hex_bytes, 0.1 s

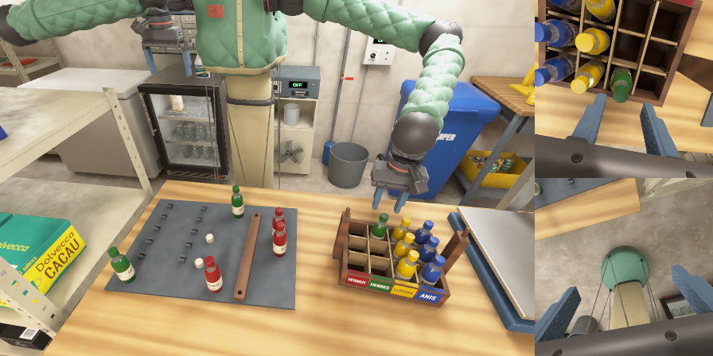R -309 245 856, 0 100 0, -98 0 18, 110. L 302 473 474, 0 100 -1, -97 0 25, 42. Base. Camera 643, 0 62 78, 100 1 0

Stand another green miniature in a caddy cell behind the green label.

7FC8007FE8008008000007B08EC7D28008008009E6800800800
